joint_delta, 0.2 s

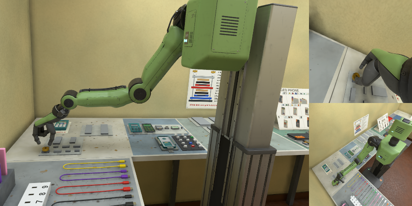R joints 25 10 59 -48 15, 629 -272 54, 3 -1 -100, 96 -27 3, 18, tips 15 24 124, 15 70 125, 6 43 74, -10 40 66. Torso joints 825. Base. Camera 405 727 478, -23 -94 -23, -97 22 7

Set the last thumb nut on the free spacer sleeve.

R500501496504500499t500501500i500499500m500500500r500500499 B500500500
